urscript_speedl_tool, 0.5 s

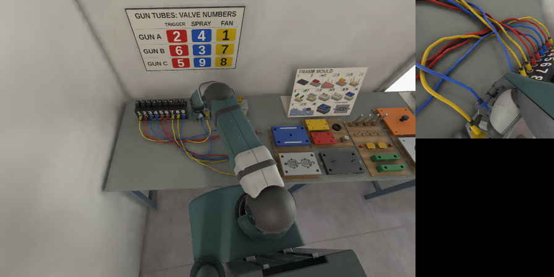R -37 905 689, 51 78 36, -84 55 -2, 2, tips 18 34 107, 19 57 109, 7 45 63. Base. Head -10 59. Camera 948, 0 86 51, 100 0 0

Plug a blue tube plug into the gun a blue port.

speedl(in_tool([-0.021, -0.001, 0.007, 0.01, -0.01, 0.01]), a=5)
rq_move(255)
set_thumb([0.000, 0.000, 0.000])
set_index([0.000, 0.000, 0.000])
set_middle([0.000, 0.000, 0.000])
set_base([0.000, 0.000, 0.000])
set_head([0.00, 0.00])
